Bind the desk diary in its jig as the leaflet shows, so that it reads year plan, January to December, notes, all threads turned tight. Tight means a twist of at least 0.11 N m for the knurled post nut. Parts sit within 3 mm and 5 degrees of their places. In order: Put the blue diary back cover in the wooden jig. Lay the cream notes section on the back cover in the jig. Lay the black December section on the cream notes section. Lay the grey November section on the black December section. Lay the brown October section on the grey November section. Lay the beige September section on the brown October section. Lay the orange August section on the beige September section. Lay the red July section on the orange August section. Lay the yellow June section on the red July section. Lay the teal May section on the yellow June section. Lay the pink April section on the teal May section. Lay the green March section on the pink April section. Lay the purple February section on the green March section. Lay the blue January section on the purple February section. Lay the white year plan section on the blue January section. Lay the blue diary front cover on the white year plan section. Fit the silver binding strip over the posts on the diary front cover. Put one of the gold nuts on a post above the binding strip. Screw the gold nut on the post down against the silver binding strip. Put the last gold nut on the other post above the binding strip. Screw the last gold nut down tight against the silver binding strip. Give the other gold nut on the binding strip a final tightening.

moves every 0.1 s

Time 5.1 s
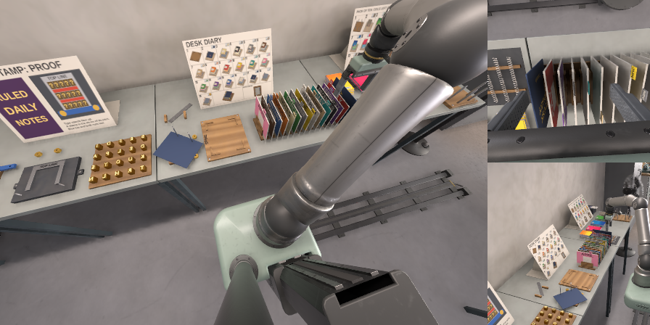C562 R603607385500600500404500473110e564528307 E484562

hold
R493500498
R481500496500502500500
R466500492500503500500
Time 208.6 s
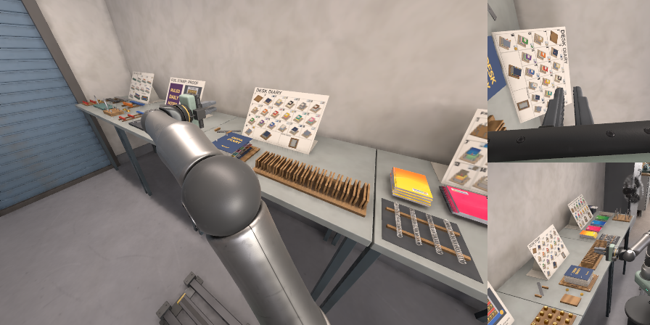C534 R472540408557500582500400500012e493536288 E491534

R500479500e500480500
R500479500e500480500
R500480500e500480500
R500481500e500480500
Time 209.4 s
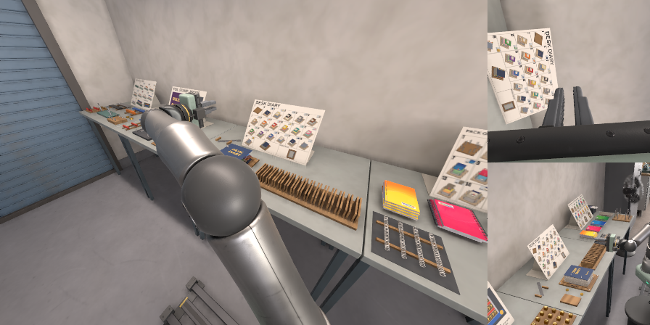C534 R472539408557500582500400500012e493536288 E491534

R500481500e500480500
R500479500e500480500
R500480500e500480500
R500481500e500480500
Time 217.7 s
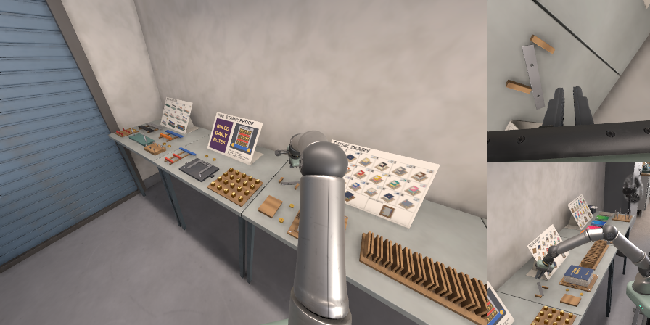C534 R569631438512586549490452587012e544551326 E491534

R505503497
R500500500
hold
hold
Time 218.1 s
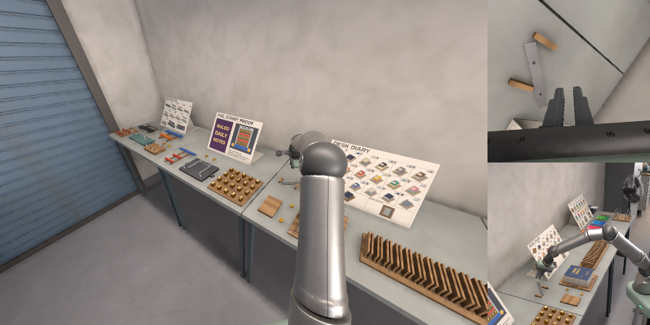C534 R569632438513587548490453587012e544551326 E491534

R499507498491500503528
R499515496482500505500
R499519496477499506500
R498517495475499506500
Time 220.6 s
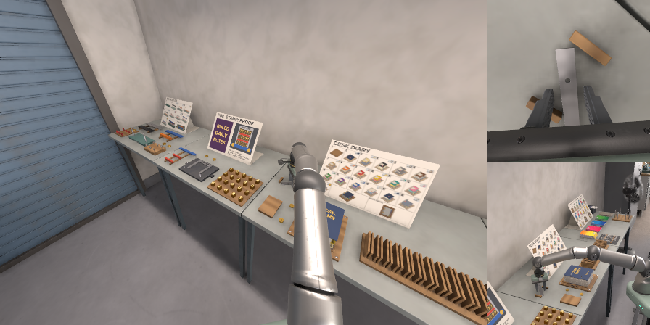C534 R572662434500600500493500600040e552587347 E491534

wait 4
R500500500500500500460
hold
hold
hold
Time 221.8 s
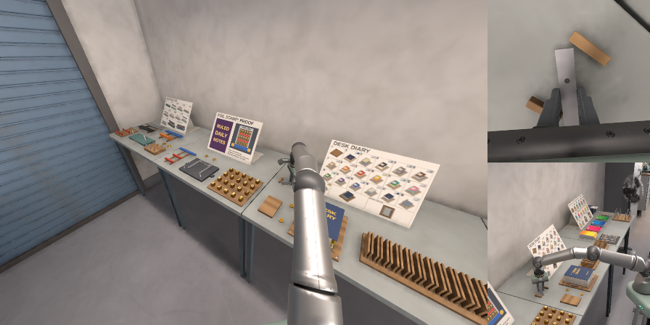C534 R572662434500600500493500600021e552587347 E491534

R500466499500495500500
R500452497500489500500
R499449489500485500500
R498456477499484500500
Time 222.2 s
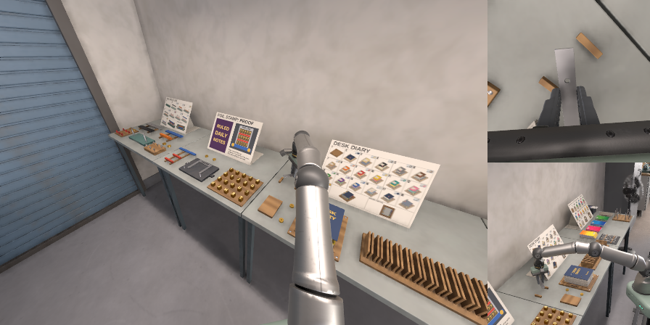C534 R572645433500600501482499598021e552579344 E491534

R497470465499483500500
R495486455500482500500
R494496448500481500500e501446457
R494499444499480500500
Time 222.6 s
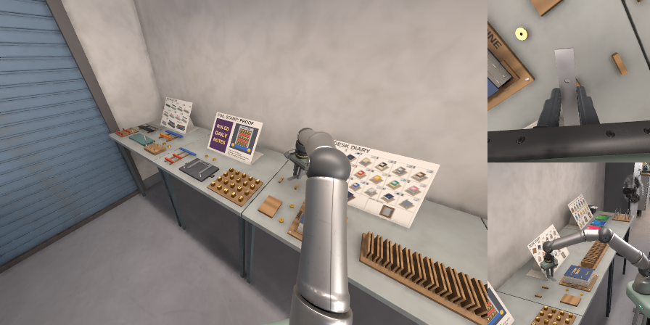C534 R570635414501600501453499588021e551554328 E491534

R494500442499479501500
R493500440499479501500
R494500440499481500500
R494500443499483500500
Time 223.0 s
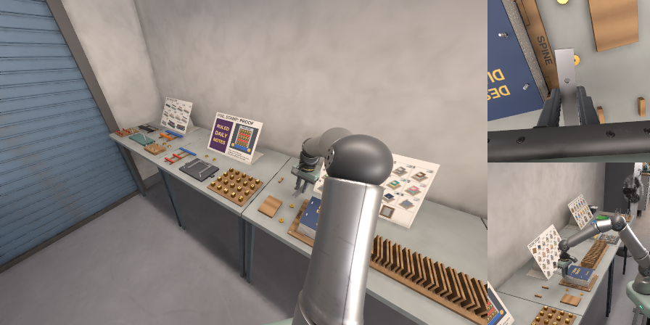C534 R567635388500600501428500569021e550538307 E491534

R494500450499486500500
R496500465499492500500
R498500480
R499500490
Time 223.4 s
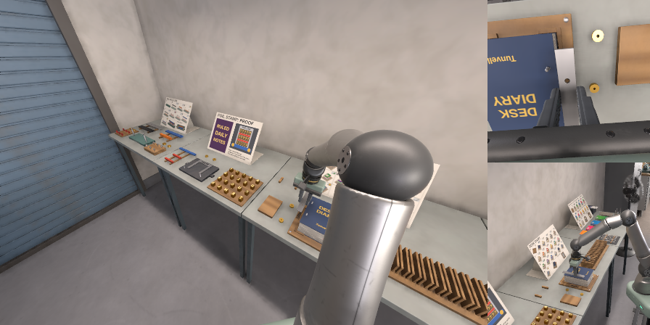C534 R565635372500600500419500559021e547531295 E491534

R500500494
R500500497500499500500
R500500499
hold
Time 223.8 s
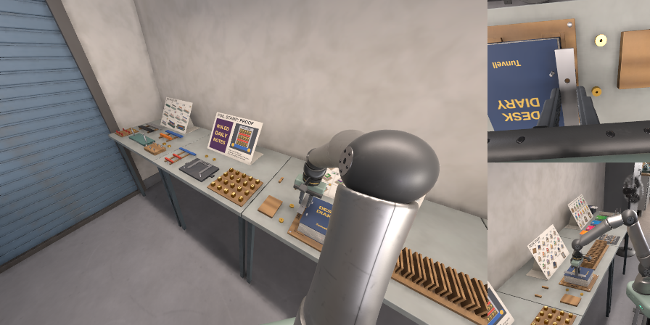C534 R565635370500600500419500558021e546531294 E491534

hold
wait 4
R508502494
R514504489499501501500
R512507491
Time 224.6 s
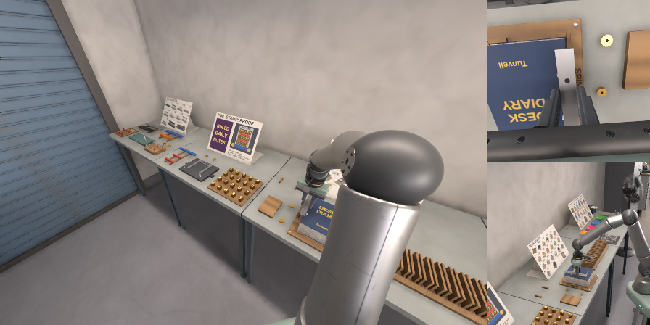C534 R568635368500600500419500559021e547530293 E491534

R507510495
R503510498
R501507499
R500505500
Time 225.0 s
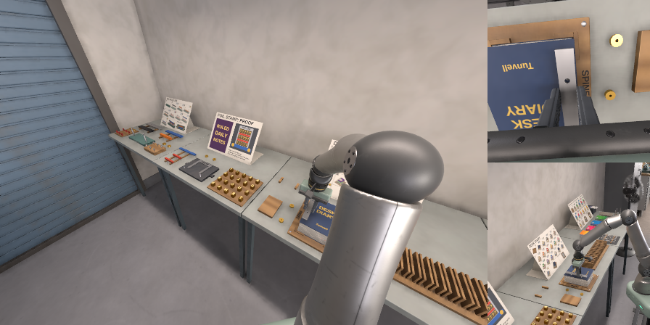C534 R570639366499600499419500559021e548531294 E491534

R500505500
hold
hold
hold
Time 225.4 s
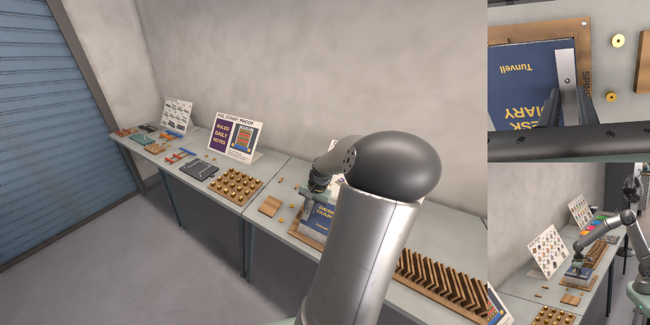C534 R570641366499600499419500559021e549531295 E491534

R500503500
R499505500
R499505500
R500503500
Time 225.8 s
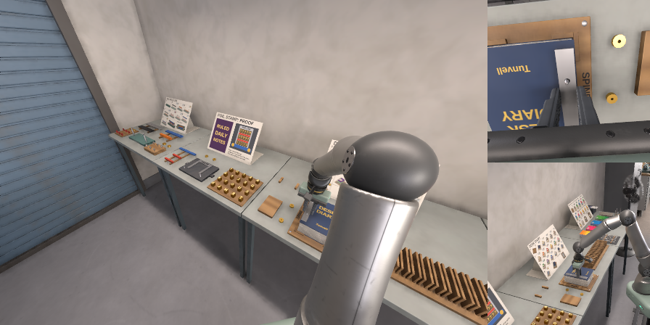C534 R570642366499600499419500559021e549532296 E491534

R500502500
hold
hold
R500500500500500500515
hold
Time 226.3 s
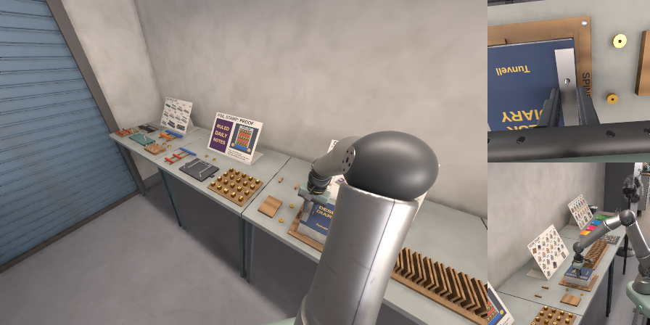C534 R570643366500600499419500559026e549532296 E491534

hold
hold
R500494500500499500504
R500483501500498500500
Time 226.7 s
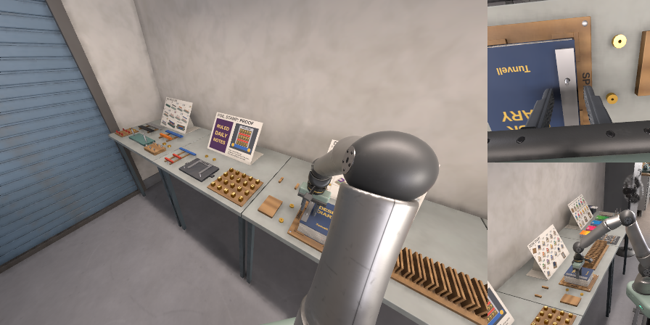C534 R570642366500600499419500558040e549532295 E491534

R498477505500493500500
R495479513500485500500
R494486518500480500500
R493495518500481500500
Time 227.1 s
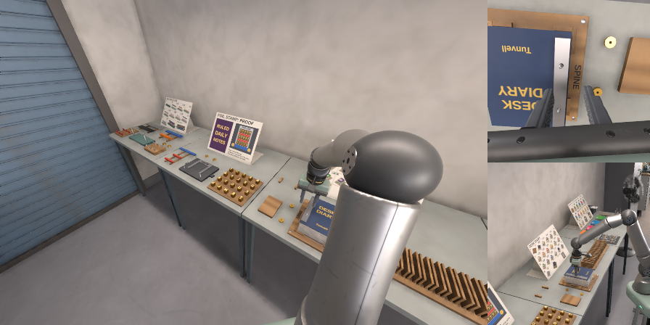C534 R569634370500600499411500545040e548531295 E491534

R492504521500478500500
R490513528500469500500
R489521530501463500500e515517526
R489528528501463500500
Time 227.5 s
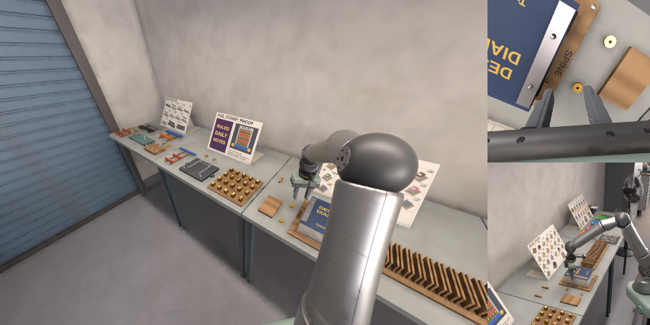C534 R565637381500600499400500505040e552536304 E491534

R492528521501472500500
R494521514500485500500
R497511507501495500500
R499507504501499500500
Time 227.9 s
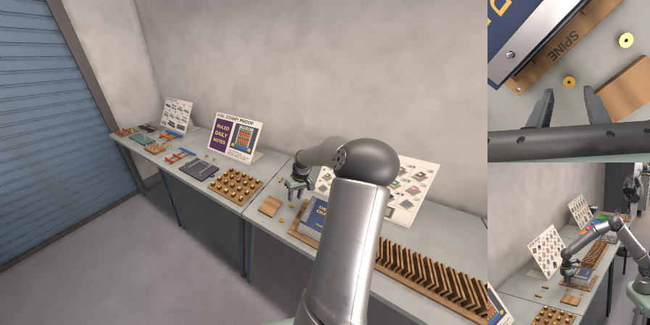C534 R562647389500600500405500470040e556542312 E491534

hold
R500502501500500500500
hold
hold
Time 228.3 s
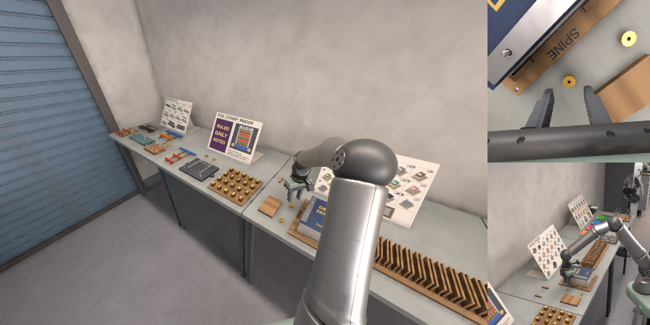C534 R561648390500600500405500470040e556543313 E491534

hold
R500511500
R499521500
R499523500
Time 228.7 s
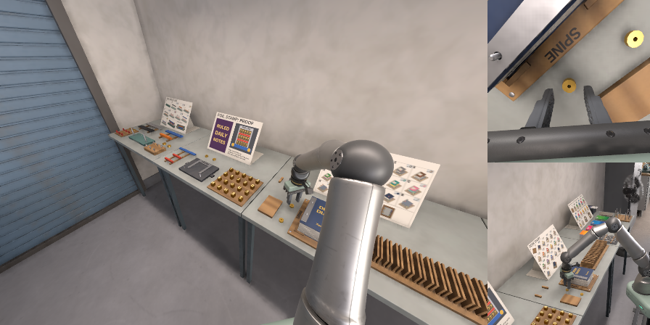C534 R561654390500600500405500470040e556544314 E491534

R500519500
R500515501
R500512500
R500507500
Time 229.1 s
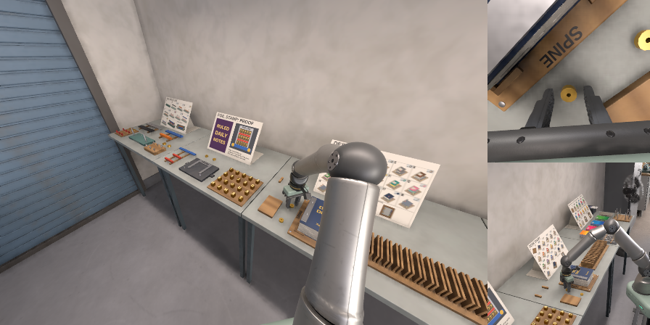C534 R561661390500600500405500470040e557547318 E491534

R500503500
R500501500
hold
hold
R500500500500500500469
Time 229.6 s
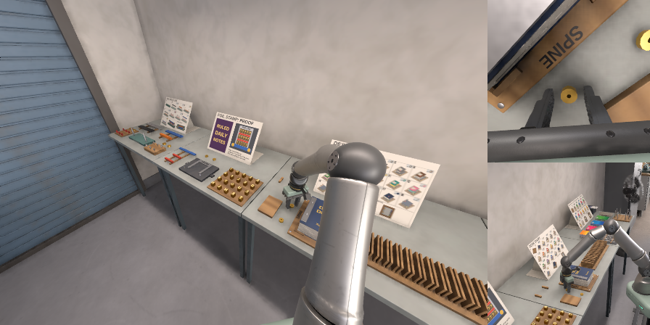C534 R561661390500600500405500470039e557547318 E491534

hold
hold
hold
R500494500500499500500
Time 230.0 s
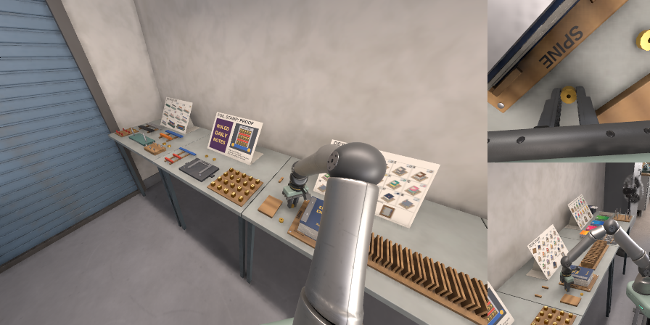C534 R561661390500600500405500470020e557547318 E491534

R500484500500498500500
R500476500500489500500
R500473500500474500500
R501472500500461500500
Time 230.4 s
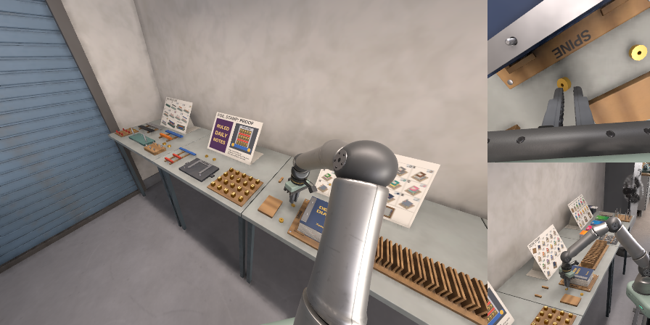C534 R561650390500600500417500445008e558544314 E491534

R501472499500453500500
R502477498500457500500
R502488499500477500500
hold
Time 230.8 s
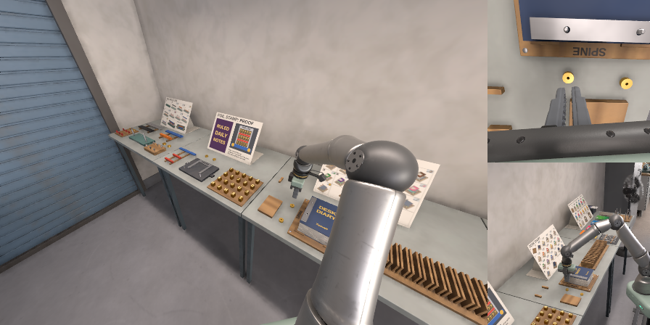C534 R562642389500600500452500412008e561542309 E491534

hold
R500511500500500500532
R499522501
R499529502
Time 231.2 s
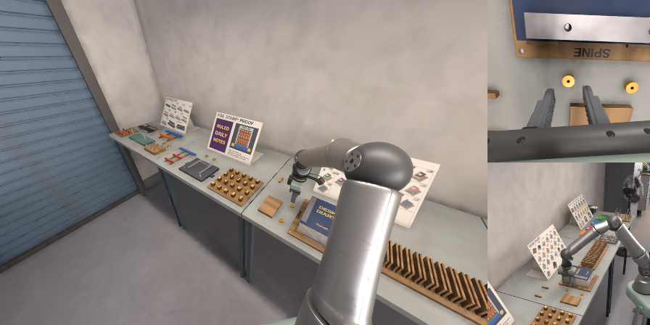C534 R562649390500600500452500412040e561544311 E491534

R499529501
R499523500
R499517500
R500513500
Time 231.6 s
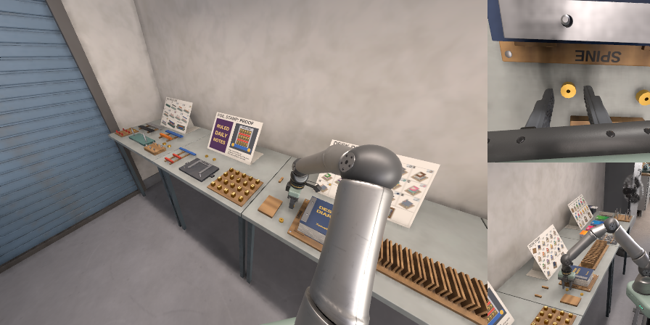C534 R561658390500600500452500412040e563547316 E491534

R501511500
R500507500
R500503500
hold
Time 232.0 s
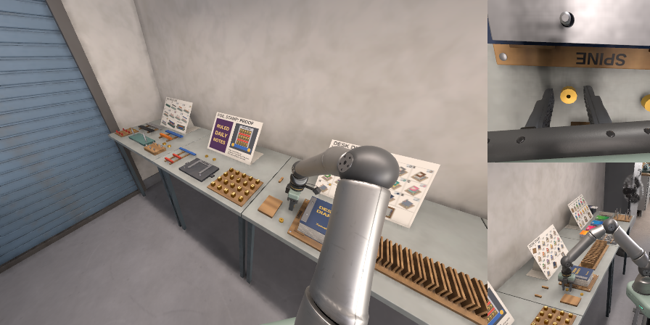C534 R562661390500600500452500412040e563549317 E491534

hold
R500500500500500500469
hold
hold
hold
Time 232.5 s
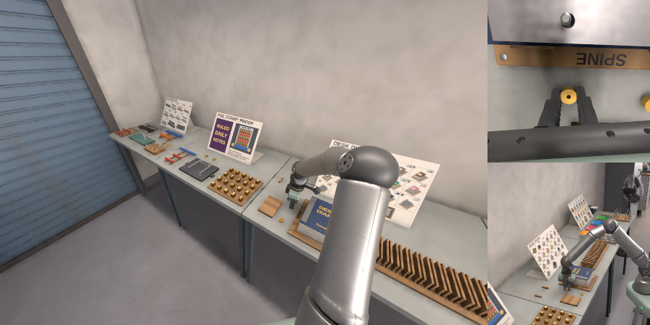C534 R562661390500600500452500412020e563549317 E491534

R500497500
R500486500500497500500
R500474500500492500500
R500463500500477500500
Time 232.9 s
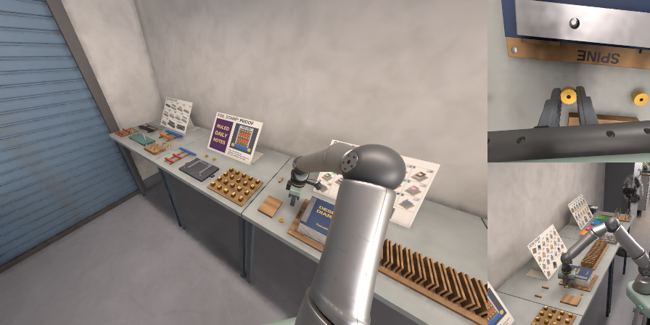C534 R562653390500600500461500408020e563546314 E491534

R502458499500462500500
R508460493500454500500
R516466486500452500500
R524478479499452500500
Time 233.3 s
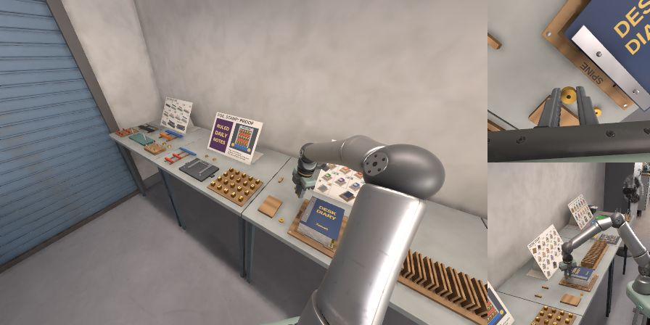C534 R565638387500600501520501402020e566541304 E491534

R528489475499457500500
R523496479500472500500e514496479
R515499486500487500500
R509501492500495500500
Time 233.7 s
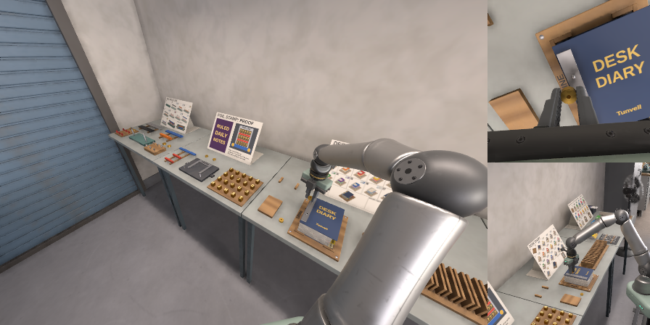C534 R575635378500600500561500421020e572539295 E491534

R506500495500498500500
R503500497
hold
hold
hold
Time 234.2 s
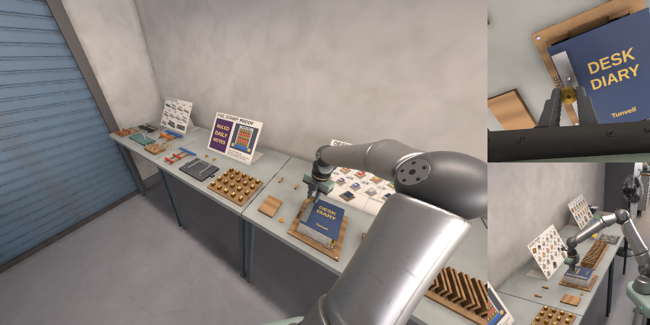C534 R576635377500600500562500422020e572539294 E491534

R505503503
R508506506
R507508505
R503507502500499500500
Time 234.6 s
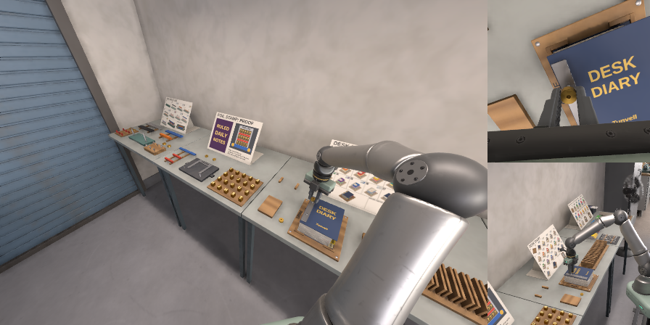C534 R579637378500600500562500422020e574541296 E491534

R501506501
R500505501
R500504500
R500504500
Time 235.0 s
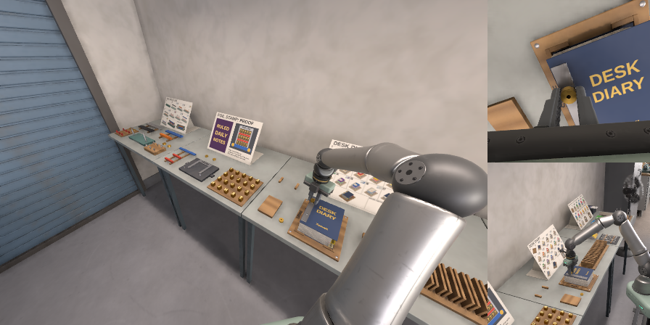C534 R579640379500600500563500422020e575542297 E491534

R500504500
R500503500
R500502500
hold
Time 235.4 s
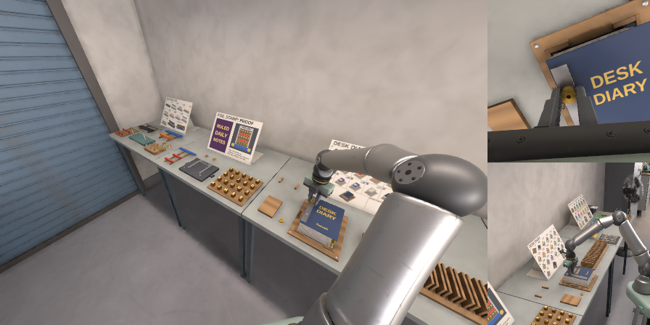C534 R579641379500600500563500422020e575542298 E491534

hold
R500500499500516500500
R500500499500533500500
R500500500500546500500
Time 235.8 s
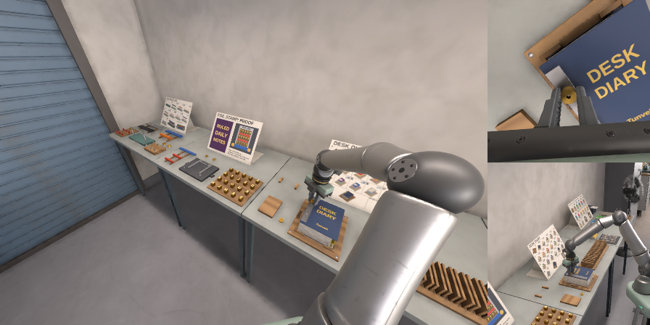C534 R579641379500600500534500406020e573541298 E491534

R500500500500554500500
R499500500500557500500
R499500500500557500500
R499500500500557500500
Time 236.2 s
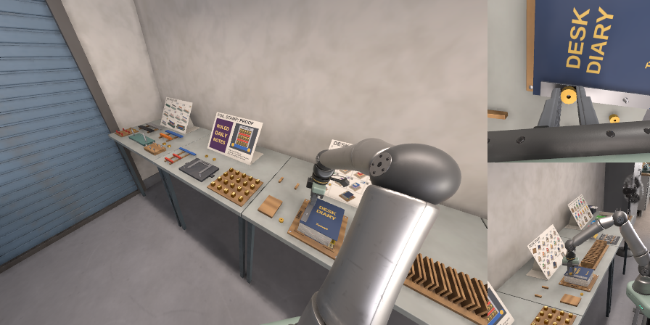C534 R579641379500600500451500413020e566539300 E491534

R499500500499558500500
R500500500499559500500
R500500499500558500490e490498504
R499500500500558500500
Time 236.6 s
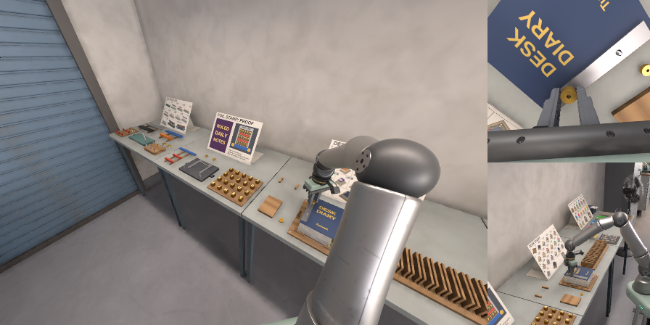C534 R579641379500600500402500481021e560538302 E491534

R499500500500558500500
R499500500500558500500
R499500500500558500500
R499500501500558500500
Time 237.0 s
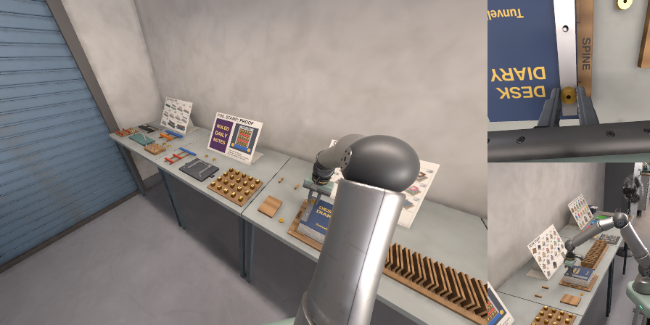C534 R579641379500600500423501564021e554537305 E491534

R500500501500557500500
R500500500500557500500
R500501500501558500500
R500501500501558500500e492500503
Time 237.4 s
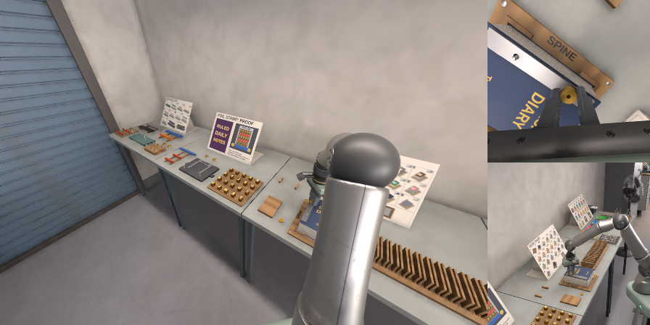C534 R579642379500600500499500600022e549537307 E491534

R500500501500558500500
R501500500500558500500
R500500500500557500500
R500500500500557500500
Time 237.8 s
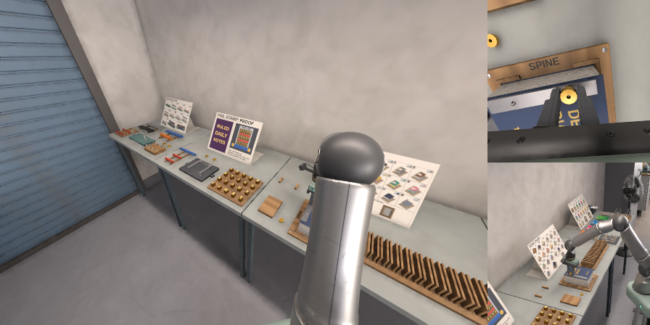C534 R579642379500600499576501565022e545537309 E491534

R500500500500556500500
R500500500501548499500
R500500500500538499500
R501500500500523500500
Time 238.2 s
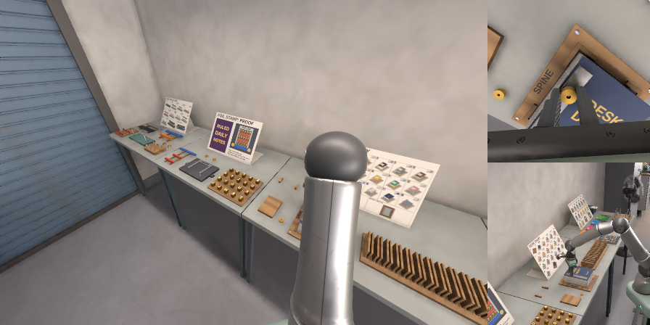C534 R579642379500600500600500509021e540538310 E491534

R501500500500510500500
hold
hold
R500500500500486500513
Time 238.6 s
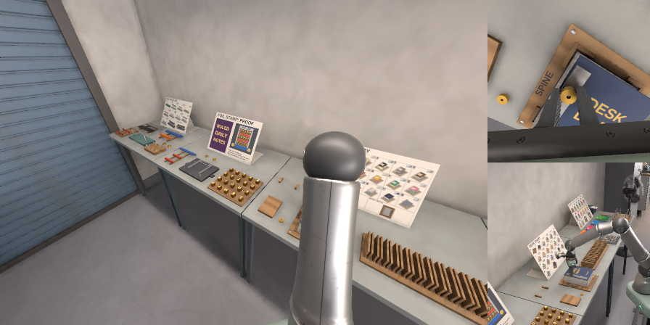C534 R579642379500600500600500501021e539538311 E491534

R500499500500469500500
R499499500500456500500
R499499500500448500500
R500500500500445500500e514499494
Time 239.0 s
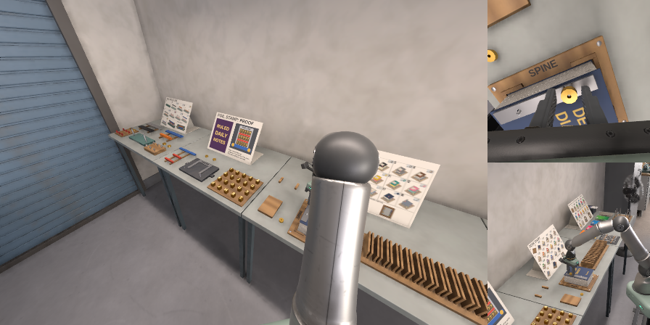C534 R579641379500600500574500567034e543537309 E491534

R500500500500445500500
R500500500500445500500
R499500500500445500500
R500500500500445500500
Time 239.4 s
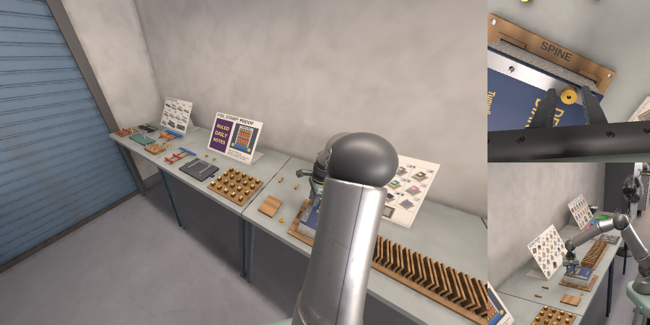C534 R579641379500600500500500600034e548537306 E491534

R500500500500444500500
R500500500499444500500
R500500500499444500500
R500500500500445500500e515501495
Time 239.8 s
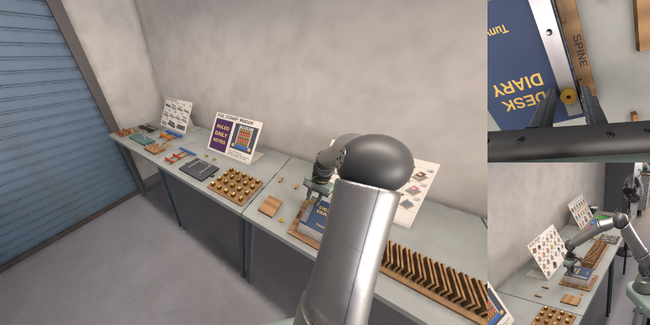C534 R579641379500600500432500573034e553537305 E491534

R500500500500445500500
R500500500500445500500
R500501500500444500500
R500500500500444500500
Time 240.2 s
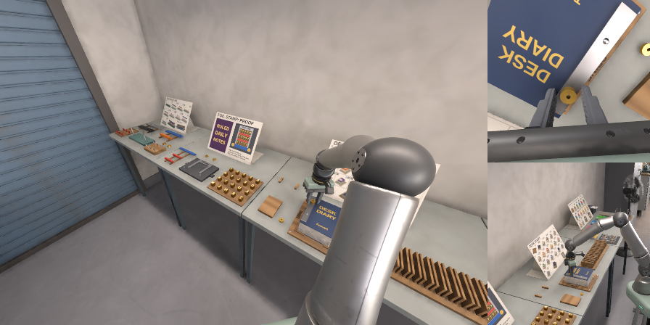C534 R579641379500600500401500486034e558537303 E491534

R500500500499445500500
R500500500499445500500
R500500500500444500500
R500500500500444500500
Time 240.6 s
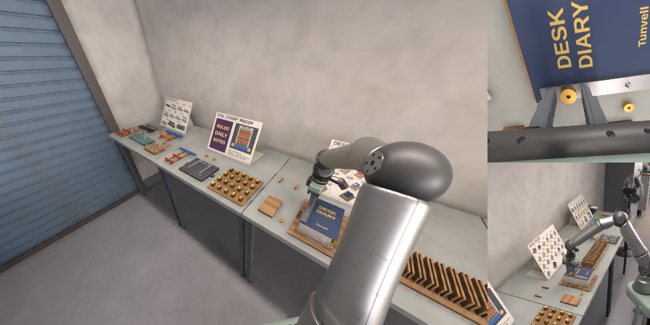C534 R579641379500600500436500423034e563538301 E491534

R500500500500445501500e517504495
R500500500500445501500
R500500500500446500500
R499501500500454500500
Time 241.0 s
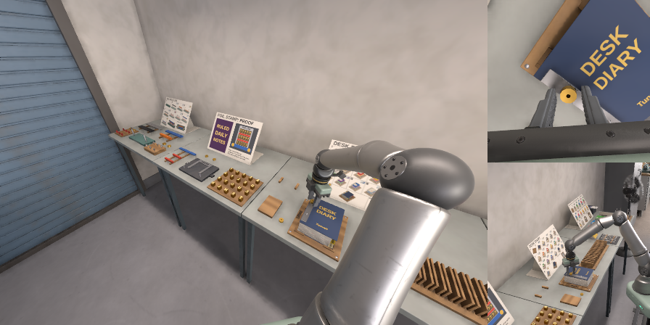C534 R579641379500600500515500401034e570540299 E491534

R500500500500465500500
R501500500500480500500
hold
R500500500
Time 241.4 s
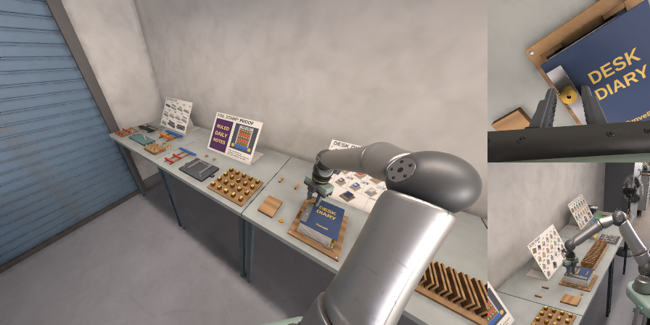C534 R579641379500600500547500412034e573541299 E491534

hold
R500500500
hold
R500500500500508500478
R500500500500523500500
